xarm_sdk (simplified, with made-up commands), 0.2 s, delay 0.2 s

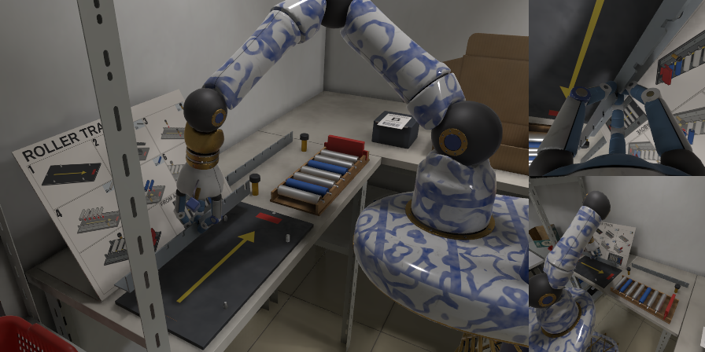R 534 117 71, 17 -4 -99, 95 -25 17, 0, tips 0 -8 146, 5 5 146, -5 5 146. Base. Camera 186 778 562, 26 -85 -46, -96 -29 -2
arm.set_servo_cartesian([533.5, 116.9, 71.3, 170.2, -0.2, 75.3])
arm.set_gripper_position(0)
arm.move_thumb(0.0, -8.2, 146.3)
arm.move_index(5.4, 5.2, 145.9)
arm.move_middle(-5.2, 5.3, 146.2)
base.move(0.0, 0.0, 0.0)

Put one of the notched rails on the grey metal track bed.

arm.set_servo_cartesian([531.2, 114.5, 64.8, 168.9, -0.5, 75.3])
arm.set_gripper_position(111)
arm.move_thumb(0.0, 11.8, 133.9)
arm.move_index(-17.1, -9.8, 127.0)
arm.move_middle(17.9, -9.8, 126.8)
base.move(0.1, -0.1, 0.0)
